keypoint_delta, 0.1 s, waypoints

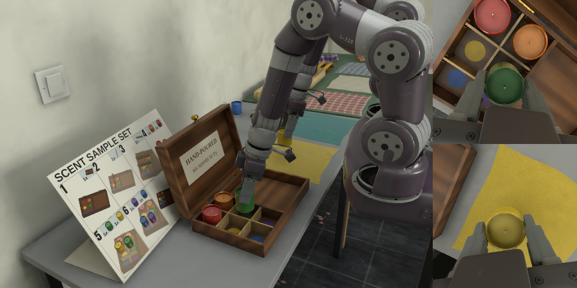R 203 520 1111, -26 96 -3, -12 0 99, 51. L 44 553 803, -26 96 3, 10 0 99, 51. Base. Camera 650, -3 45 89, 100 6 0

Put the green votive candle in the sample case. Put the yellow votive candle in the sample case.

R500500500499500511503500492 L499512499498500491500500511 B499501500
